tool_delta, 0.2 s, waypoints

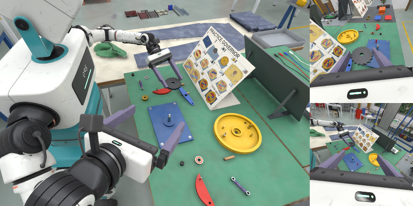R -1 348 243, 44 42 79, 89 -9 -45, 128. L 91 578 630, 51 51 -69, -81 1 -59, 87. Base. Camera 735, 0 76 65, 100 0 0

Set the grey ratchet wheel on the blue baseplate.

R500500500 L525576562504499496490 B500500500
